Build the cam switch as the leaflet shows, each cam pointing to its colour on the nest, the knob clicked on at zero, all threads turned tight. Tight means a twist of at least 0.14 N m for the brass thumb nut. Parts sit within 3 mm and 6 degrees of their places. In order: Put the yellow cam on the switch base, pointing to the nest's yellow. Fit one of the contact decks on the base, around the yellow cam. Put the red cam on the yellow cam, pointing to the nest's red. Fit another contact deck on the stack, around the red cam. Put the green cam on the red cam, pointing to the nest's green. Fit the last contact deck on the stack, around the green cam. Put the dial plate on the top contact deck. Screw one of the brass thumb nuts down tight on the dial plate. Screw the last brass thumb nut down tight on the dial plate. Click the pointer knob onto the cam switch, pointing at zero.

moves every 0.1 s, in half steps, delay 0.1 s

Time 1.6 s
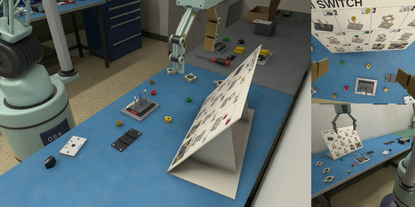C536 R530577404500600500440500420176e431431424

hold
B500497503
B500488512
B500477525
B500466536
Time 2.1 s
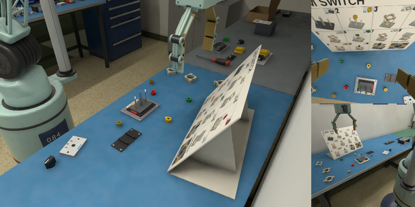C536 R529577406499600500442500419176e430431423

B498456546
B496448554
B494442560
B491439564
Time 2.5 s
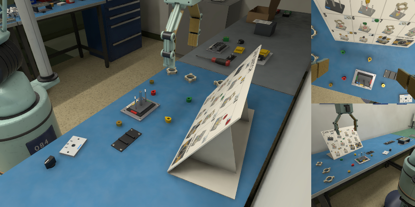C536 R520577414499600499454499411176e421431417

B488438566
B485440564
B483445560
B482452554
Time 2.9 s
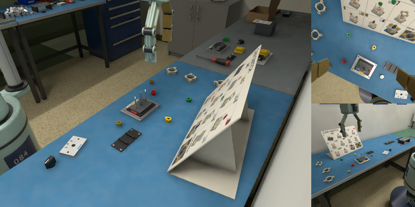C536 R501577425500600499473499404176e404431408

B483460546
B486469537
B489479526
B494489513
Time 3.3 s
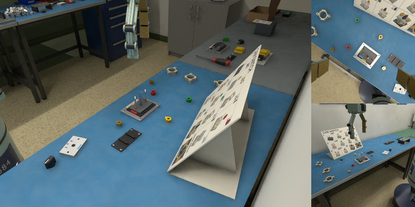C536 R485577431500600499486499401176e390431401

hold
hold
hold
hold
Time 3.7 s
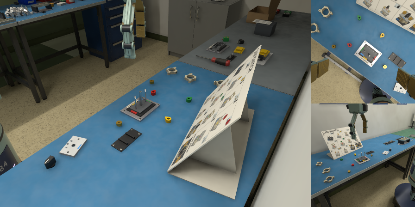C536 R484577432500600500487500401176e388431400

hold
hold
hold
R508512491500492500460
R518528481500480500460
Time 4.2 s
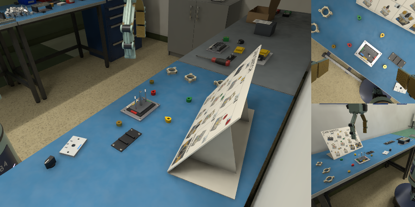C536 R484577432500600500488500401176e388431400

R536554467500464500460
R550572456500450500500
R561586446500444498500
R562590442499440496500
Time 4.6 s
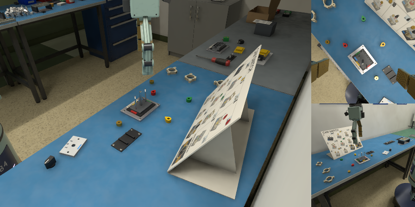C536 R493590424498600501520501402175e398435400

R562592442499440494460
R559594443499442496460
R552596450497450495460
R543592462497458493460
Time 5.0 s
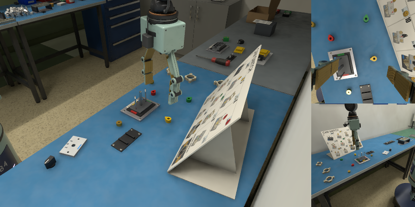C536 R505611411497600501561502421131e418445397

R528570473497472493460
R516544483499484496460
R508518493499492496460
R503506497499498496462
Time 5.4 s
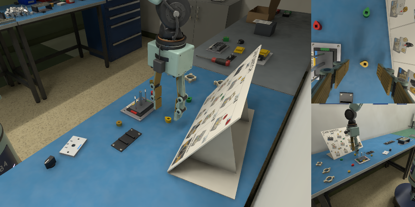C536 R511624406498600501575502434074e431454395

hold
hold
R500518502498500500500
R500536500
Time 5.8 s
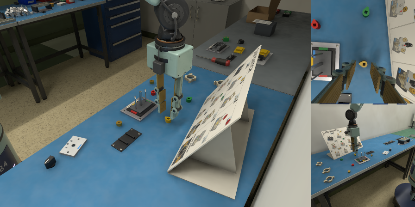C536 R511625406500600500575500434044e431454395

R502538500
R500524500500500500481
R500512500
R500506500
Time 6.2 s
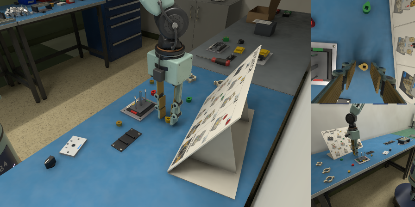C536 R511632406500600500575500434044e435457396

hold
hold
hold
R500496500
R500478500
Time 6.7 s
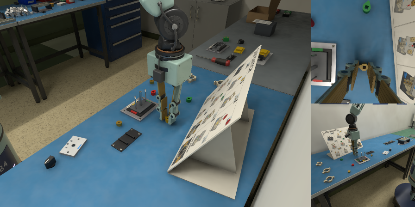C536 R511632406500600500575500434027e435457396

R498454502
R486420509
R473398519500498500500
R450402534500496500500
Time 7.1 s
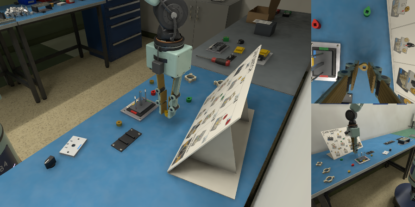C536 R510622407500600500575500434027e429452395

R432428551500494502500
R415468562500492502500
R411500563500492502500
R428516550501494504500
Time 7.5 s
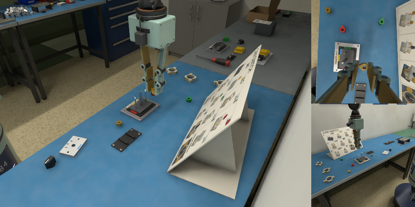C536 R496606417502600499578498438027e410441399

R452514535
R478510516
hold
hold
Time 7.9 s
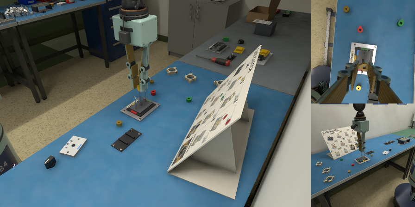C536 R485609425501600499580498440027e405439403

hold
hold
hold
R500500502
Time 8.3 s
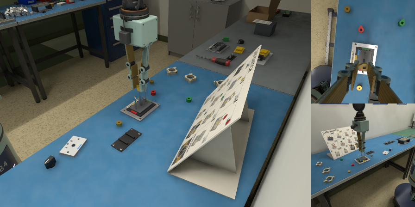C536 R485609424500600500580500440027e406439402

R502500502
hold
hold
hold
R498506500500498498500
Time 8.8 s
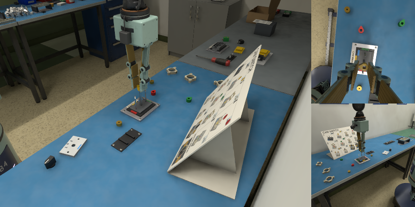C536 R485609425500600500580500440027e406439403

R498514500
R500522500500498500500
R500528500
R500538500
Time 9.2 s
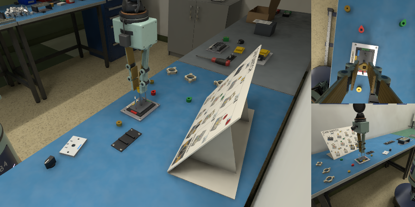C536 R485612425500600500580500441027e408440403

R500544500
R500548500
R500546500
R500536500
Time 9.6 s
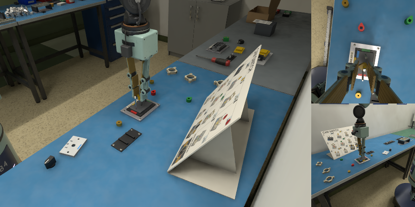C536 R485621425500600500581500441027e414444405

R498526500
R500514500
hold
hold
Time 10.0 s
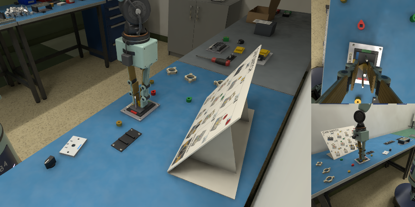C536 R485627425500600500581500441027e418447406

R500500500500500500511
hold
hold
hold
R500498500
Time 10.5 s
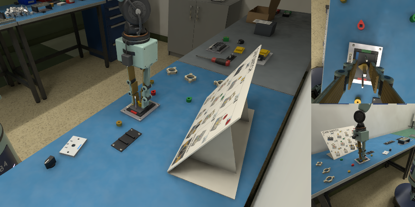C536 R485627425500600500581500441038e418447406

R500484500
R500462500
R498432500
R500412500
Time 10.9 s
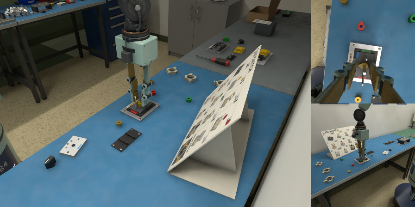C536 R485623425500600500581500441038e415445405

R503410503500502500500
R511428506500506502532
R533464519500516502500
R558498533500528502500
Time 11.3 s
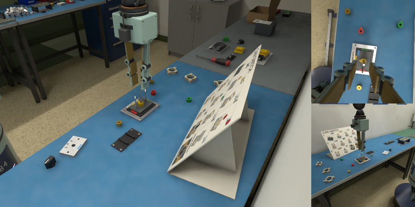C536 R486605425501600500579499439039e404438402

R582520548500538502500
R595528555500544500500
R602530559500548498500
R604532559500550498500
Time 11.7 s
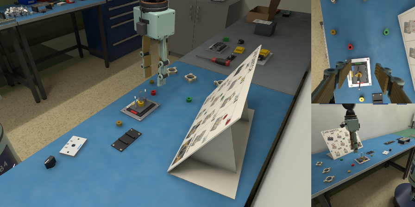C536 R502606435499600499560500420070e416446408

R602530559503550497500
R604530559503548497500
R604530559501548494500
R604532559501548494500
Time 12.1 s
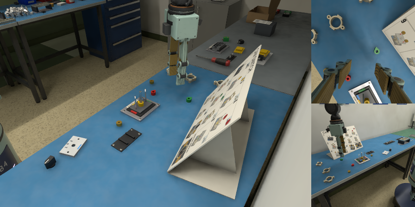C536 R524612447498600499527500404070e434460417

R603530555501548494500
R606530549503546495500
R609530546503544495500
R610528540501542494500
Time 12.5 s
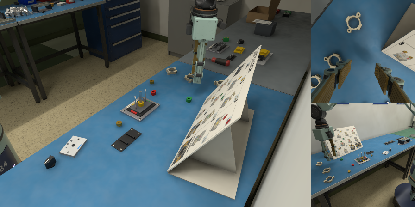C536 R546618459498600499491498400070e450478424

R607526535501538494500
R600524528503534495500
R576520518503526495500
R549514510501516494500
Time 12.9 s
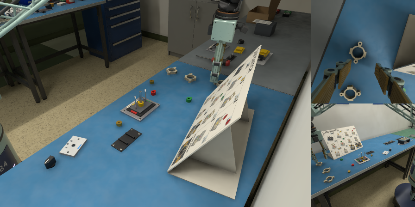C536 R569623467497600499462498408070e466502430

R523506507
R510504502
R502502500
hold
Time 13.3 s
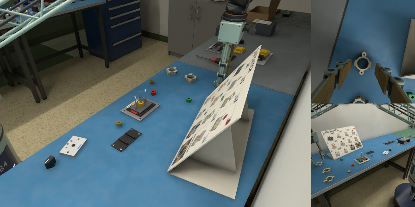C536 R576625468499600499455499410070e469509431

R500504500
R502520500
R502536500
R502538500
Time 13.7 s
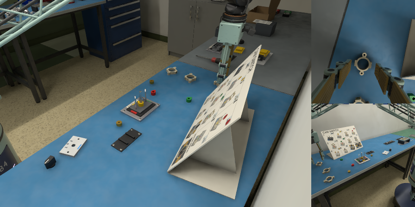C536 R576626468500600499456499410070e469508431

R502526500502500498480
R502510500
R500502498
R498500500
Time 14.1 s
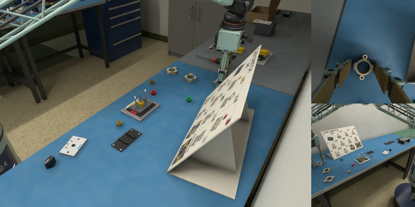C536 R576632468500600500456500410069e470511431

hold
hold
R500498500
R500482500500500500496
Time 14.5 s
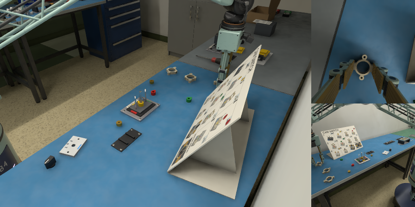C536 R576632468500600500456500410053e470510430

R496464499500502500500
R478450489500514500500
R454452478500526502500
R428458464500538502500
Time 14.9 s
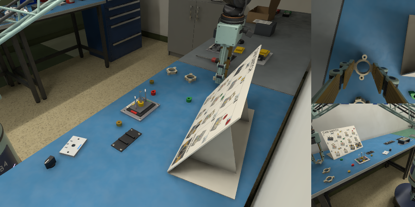C536 R573625467501600500449501414053e467505429

R408470454500550502500
R396474449500558502500
R392474448499560504500
R391474446499558506500
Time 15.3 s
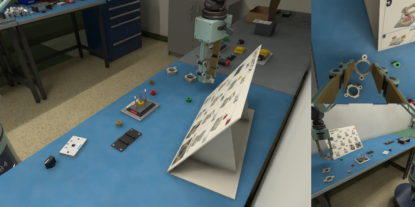C536 R552618457503600501420503440053e453481423

R391474446498560508500
R391474446498560508500
R393476446498560508500
R393474446499560506500
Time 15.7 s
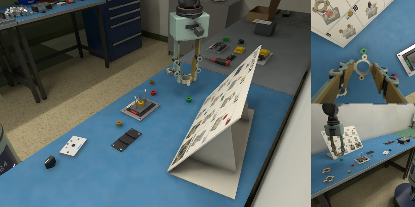C536 R528613445503600501402503482053e436462415

R393476446499560506500
R395482447499558506500
R398490450498556508500
R402498452498554508500
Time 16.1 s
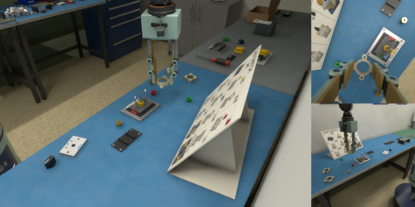C536 R504608433503600501404502527053e418447408

R411502456499550506500
R434504465499538506500
R458506479499524504500
R482506490497512505500
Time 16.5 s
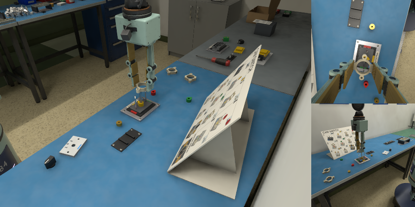C536 R487608425502600501418501557053e407439402

hold
R502500500
hold
hold
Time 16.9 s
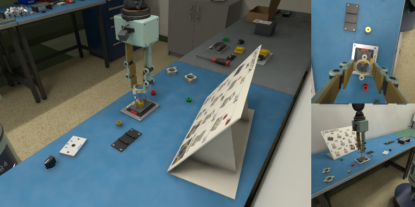C536 R485609424500600499420500560053e406439402

R502506502
R502512502
R502518500
R500520500
R500530500502500498500
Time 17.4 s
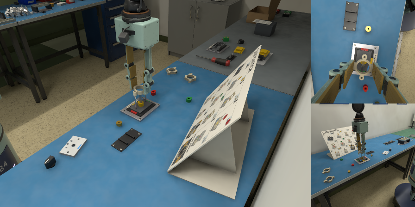C536 R486611425500600499420500560053e408440403

R500542500
R502548500
R500548500
R500540500
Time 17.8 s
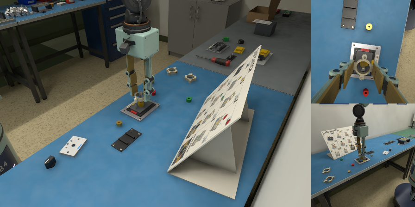C536 R486620425500600500420500560053e414444404

R500532500
R500518500
hold
hold
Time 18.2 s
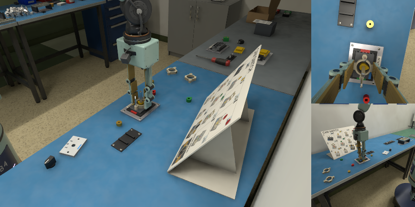C536 R486627425500600500420500560053e419447406

hold
R500500500500500500511
hold
hold
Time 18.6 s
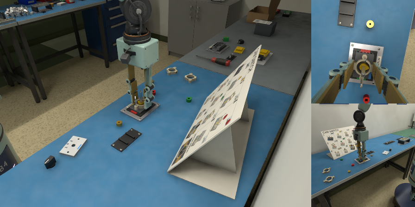C536 R486627424500600500420500560053e419447406

hold
hold
hold
R500492500
R500474500
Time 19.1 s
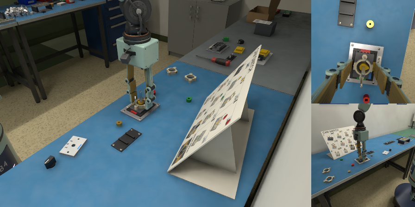C536 R486627425500600500420500560064e419447406

R498446500
R500418500
R502406502
R502414509
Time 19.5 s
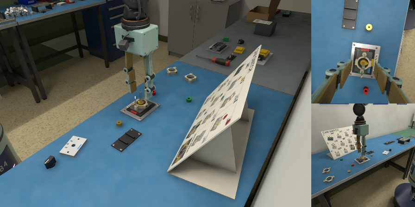C536 R486613425501600501420500560064e410442403

R513440527500498502473
R526474559500494502500
R539510584498490502500
R543536595500488502500
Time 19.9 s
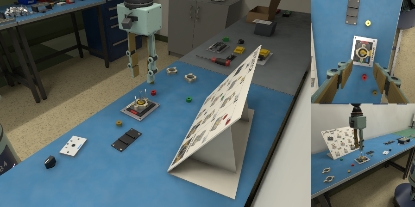C536 R489602433501600500418500557054e404438404

R537560586502490500500
R526588559502494498500
R515592536502496498500
R510570519
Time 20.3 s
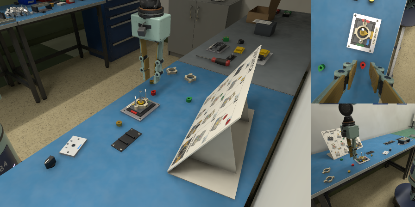C536 R496617449499600498415500552037e417448417

R504540509
R502518502
hold
R500500500
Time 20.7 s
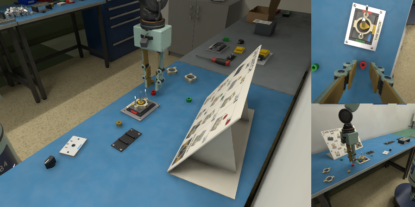C536 R497625451499600499414500552037e424454420

hold
R500506500
R500516500
R500526500
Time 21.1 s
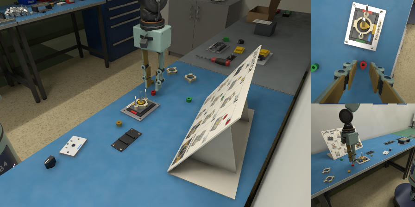C536 R497625451500600500414500552037e424453420

R500532502
R500530500500498498500
R500520500
R500510500500500500480
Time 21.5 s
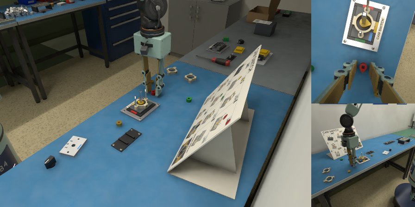C536 R497632451500600500414500551037e427456421

hold
hold
hold
hold
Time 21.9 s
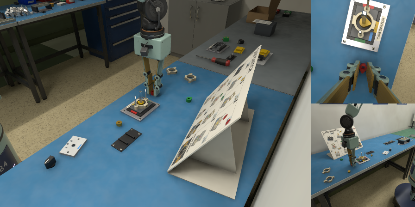C536 R497633451500600500414500551020e428457422

hold
R500490500
R500474500
R498452498500490500500
R496430491500468500500
